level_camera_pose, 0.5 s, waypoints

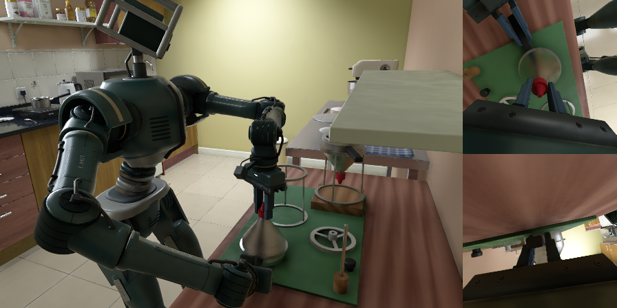R 43 508 647, 25 50 83, -95 -1 30, 20. L 72 399 739, 0 100 0, -53 0 84, 30. Base. Camera 533, -1 31 95, 100 3 0
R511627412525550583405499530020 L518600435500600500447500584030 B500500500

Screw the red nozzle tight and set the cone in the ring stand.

R511627412525550583405499530000 L518600435500600500553500585025
